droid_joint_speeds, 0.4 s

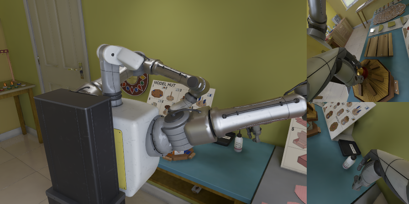R joints 105 95 -121 121 95 -26 5, 576 -402 97, 0 0 -100, 82 58 0, 8, tips 17 33 122, 18 68 124, 7 47 80, -11 44 71. L joints 110 19 -83 98 133 -105 -138, 446 -59 153, 0 0 -100, 55 -83 0, 16, tips 15 -30 134, 25 -67 135, 6 -59 133, -11 -47 60. Torso joints 570. Base. Camera -507 -497 650, 81 48 -33, 50 -86 -3

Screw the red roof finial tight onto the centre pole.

[0.00, 0.01, 0.00, 0.01, 0.00, 0.00, -0.01, 0.92, 0.000, 0.000, 0.000, 0.000, 0.000, 0.000, 0.000, 0.000, 0.000, 0.000, 0.000, 0.000, 0.01, 0.00, 0.00, 0.00, 0.00, 0.00, 0.01, 0.63, -0.004, 0.028, -0.001, 0.001, -0.028, -0.002, 0.002, -0.045, 0.002, 0.000, 0.005, 0.012, 0.000, 0.000, 0.000, 0.000]
